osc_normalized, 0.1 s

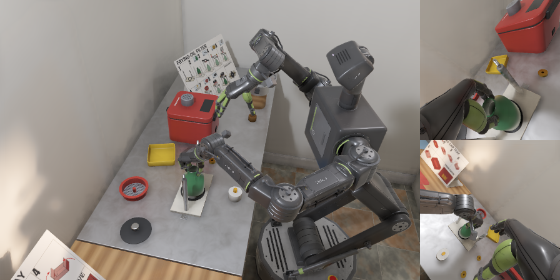R 426 26 363, 0 0 -100, 100 0 0, 96, tips 15 -12 123, 21 106 124, 4 106 125, -13 107 122, -28 104 102. L 583 63 130, 1 0 -100, -73 69 0, 33, tips 14 -22 124, 24 -70 125, 6 -71 126, -10 -43 56, -22 -42 51. Base. Camera 576 973 1049, -5 -76 -65, -100 6 0

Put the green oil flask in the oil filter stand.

[0.000, 0.000, 0.000, 0.000, 0.000, 0.000, -1.00, 0.000, 0.000, 0.000, 0.000, 0.000, 0.000, 0.000, 0.000, 0.000, 0.000, 0.000, 0.000, 0.000, 0.000, 0.000, 0.003, -0.003, -0.004, 0.000, 0.000, 0.000, 0.61, 0.000, 0.000, 0.000, 0.000, 0.000, 0.000, 0.000, 0.000, 0.000, 0.000, 0.000, 0.000, 0.000, 0.000, 0.000, 0.000, 0.000, 0.000]
